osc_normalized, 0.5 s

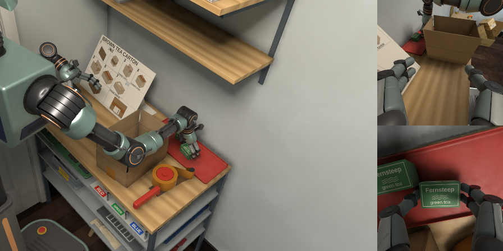R 609 -424 35, 22 -9 -97, -37 -93 0, 73, tips 0 -46 146, 12 45 146, -12 44 147. L 444 25 223, 8 -86 -50, -100 -9 0, 99, tips 0 59 146, 12 -58 147, -12 -58 147. Base. Camera -431 -835 1178, 69 29 -67, 51 -84 16

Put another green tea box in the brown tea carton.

[0.003, -0.001, 0.227, 0.000, 0.000, 0.000, 0.18, 0.000, 0.076, -0.009, 0.000, -0.064, -0.007, 0.000, -0.067, -0.006, 0.000, 0.000, 0.000, 0.000, 0.000, 0.000, -0.58, 0.000, 0.000, 0.000, 0.000, 0.000, 0.000, 0.000, 0.000, 0.000, 0.000, 0.000, 0.000]
